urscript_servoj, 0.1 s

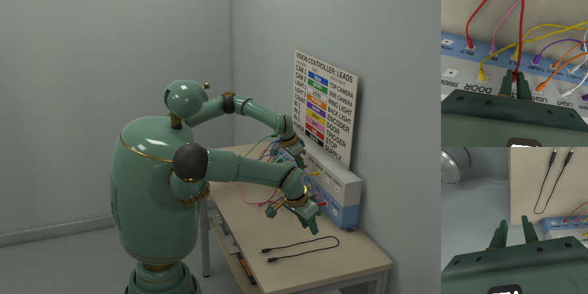R joints 32 132 -29 127 135 -47 10, 409 -429 1017, 41 10 -91, -24 97 0, 31. L joints 115 18 -101 88 105 -89 99, 619 57 959, 42 0 -91, -1 100 0, 11. Torso joints 237. Base. Camera -135 -1414 1766, 25 88 -40, 96 -28 -3
servoj([0.5613, 2.3011, -0.4978, 2.2182, 2.3571, -0.8258, 0.1737]) # right
rq_move(184) # right
servoj([2.0024, 0.3163, -1.7612, 1.5291, 1.8279, -1.5595, 1.7262]) # left
rq_move(229) # left
set_torso([0.237])
set_base([0.000, 0.000, 0.0000])

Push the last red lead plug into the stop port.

servoj([1.9976, 0.3074, -1.7580, 1.5032, 1.8302, -1.5617, 1.7019]) # left
rq_move(254) # left
